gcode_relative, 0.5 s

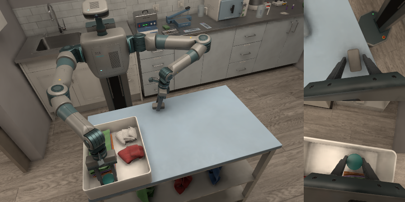R 863 -117 874, 24 0 -97, 0 -100 -1, 55. L 410 259 859, -6 -23 -97, -96 26 0, 67. Base. Camera 1361 31 1761, -74 15 -66, 26 96 -7

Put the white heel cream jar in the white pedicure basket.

T1 G91 G1 X-0.3 Y-0.7 Z-6.5 A0.0 B0.0 C0.0 S52.6
